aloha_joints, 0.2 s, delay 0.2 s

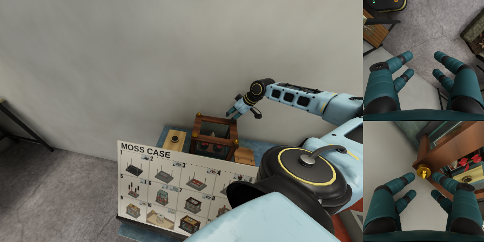R joints 78 111 -92 99 95 -55 -105, 363 -601 220, 36 -3 -93, -1 100 -4, 29, tips 19 -22 131, 19 23 131, -19 22 131, -19 -22 131. L joints 124 76 -123 103 -82 88 109, 444 393 297, 1 0 -100, 10 100 0, 36, tips 19 26 131, 19 -26 131, -19 -26 131, -19 26 131. Torso joints 795. Base. Head -39 44. Camera 116 -52 699, 56 -45 -70, -62 -78 0
[2.167, 1.322, -2.145, 1.800, -1.435, 1.541, 1.908, 0.32, 0.019, 0.026, 0.131, 0.019, -0.026, 0.131, -0.019, -0.026, 0.131, -0.019, 0.026, 0.131, 1.356, 1.938, -1.602, 1.727, 1.666, -0.961, -1.826, 0.26, 0.019, -0.022, 0.131, 0.019, 0.023, 0.131, -0.019, 0.022, 0.131, -0.019, -0.022, 0.131, 0.795, 0.000, 0.000, 0.000, -0.675, 0.769]

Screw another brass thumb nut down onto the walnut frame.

[2.169, 1.324, -2.144, 1.800, -1.435, 1.543, 1.908, 0.32, 0.019, 0.026, 0.131, 0.019, -0.026, 0.131, -0.019, -0.026, 0.131, -0.019, 0.025, 0.131, 1.431, 1.808, -1.637, 1.455, 1.955, -1.230, -2.774, 0.25, 0.019, -0.022, 0.131, 0.019, 0.023, 0.131, -0.019, 0.022, 0.131, -0.019, -0.022, 0.131, 0.794, 0.000, 0.000, 0.000, -0.674, 0.769]
